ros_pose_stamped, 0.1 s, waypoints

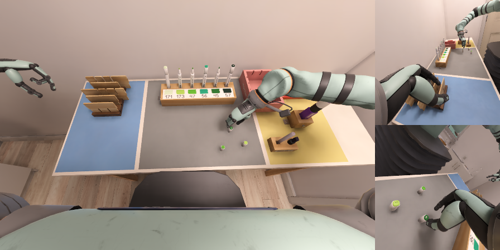R 360 -176 67, 0 0 -100, -35 94 0, 15, tips 13 20 104, 13 59 106, 5 36 62. L 408 438 205, -44 -36 -82, -64 77 1, 15, tips 13 -20 104, 13 -59 105, 6 -36 62. Base. Head 0 57. Camera 122 1 553, 43 0 -90, 0 -100 0
right_pose: {position: {x: 0.3602, y: -0.1757, z: 0.0668}, orientation: {x: -0.178, y: 0.984, z: -0.001, w: 0.001}}
right_gripper: {position: 0.0149}
right_thumb: {thumb_x: 0.0132, thumb_y: 0.0200, thumb_z: 0.1045}
right_index: {index_x: 0.0130, index_y: 0.0587, index_z: 0.1055}
right_middle: {middle_x: 0.0048, middle_y: 0.0362, middle_z: 0.0620}
left_pose: {position: {x: 0.4076, y: 0.4381, z: 0.2052}, orientation: {x: 0.328, y: -0.897, z: 0.099, w: 0.280}}
left_gripper: {position: 0.0153}
left_thumb: {thumb_x: 0.0132, thumb_y: -0.0199, thumb_z: 0.1045}
left_index: {index_x: 0.0130, index_y: -0.0591, index_z: 0.1051}
left_middle: {middle_x: 0.0056, middle_y: -0.0365, middle_z: 0.0618}
base: {forward: 0.0000, left: 0.0000, turn_left: 0.000}
head: {pan: 0.000, tilt: 0.999}

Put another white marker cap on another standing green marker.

right_pose: {position: {x: 0.3602, y: -0.1746, z: 0.0400}, orientation: {x: -0.111, y: 0.994, z: -0.002, w: 0.000}}
right_gripper: {position: 0.0152}
right_thumb: {thumb_x: 0.0133, thumb_y: 0.0198, thumb_z: 0.1045}
right_index: {index_x: 0.0134, index_y: 0.0583, index_z: 0.1055}
right_middle: {middle_x: 0.0048, middle_y: 0.0368, middle_z: 0.0614}
left_pose: {position: {x: 0.4076, y: 0.4385, z: 0.2051}, orientation: {x: 0.327, y: -0.896, z: 0.103, w: 0.281}}
left_gripper: {position: 0.0149}
left_thumb: {thumb_x: 0.0133, thumb_y: -0.0198, thumb_z: 0.1045}
left_index: {index_x: 0.0129, index_y: -0.0593, index_z: 0.1056}
left_middle: {middle_x: 0.0056, middle_y: -0.0365, middle_z: 0.0617}
base: {forward: 0.0005, left: 0.0002, turn_left: 0.000}
